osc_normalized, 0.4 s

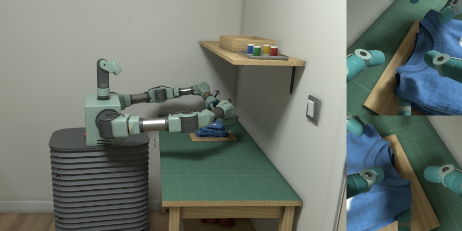R 724 6 94, 38 74 -55, 64 -64 -42, 54, tips 0 -35 147, 30 17 146, -30 18 147. L 729 135 97, 29 -79 -55, -72 -56 42, 54, tips 0 35 146, 30 -17 147, -30 -17 146. Base. Camera -7 -1765 672, 21 94 -28, 98 -22 3

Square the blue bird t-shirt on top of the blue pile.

[0.017, -0.060, 0.022, 0.000, 0.000, 0.000, 0.24, 0.000, 0.000, 0.000, 0.000, 0.000, 0.000, 0.000, 0.000, 0.000, 0.037, 0.051, 0.027, -0.002, -0.004, 0.034, 0.24, 0.000, 0.000, 0.000, 0.000, 0.000, 0.000, 0.000, 0.000, 0.000, 0.000, 0.000, 0.000]
